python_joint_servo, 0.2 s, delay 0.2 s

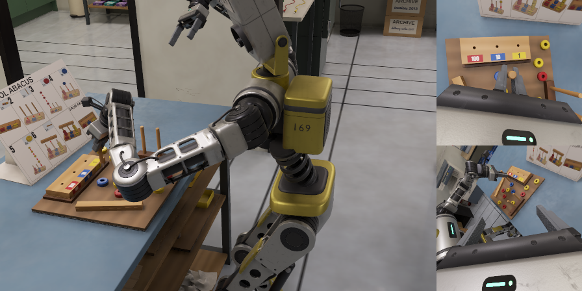R joints 80 75 -44 96 -47 88 -12, 408 -278 357, 20 79 -58, 77 -49 -40, 110. L joints 68 37 -61 106 -127 84 43, 537 123 138, 53 -16 -84, -28 -96 0, 11. Torso joints 376. Base. Camera -242 1321 885, 28 -83 -48, -95 -30 -3
right.servo_j([1.391, 1.304, -0.762, 1.680, -0.823, 1.541, -0.204])
right.gripper.move(0.110)
left.servo_j([1.179, 0.653, -1.061, 1.854, -2.210, 1.474, 0.746])
left.gripper.move(0.011)
torso.move(0.376)
base.move(0.000, 0.000, 0.000)

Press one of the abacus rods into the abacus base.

left.servo_j([1.215, 0.650, -1.039, 1.572, -2.234, 1.401, 0.659])
left.gripper.move(0.000)
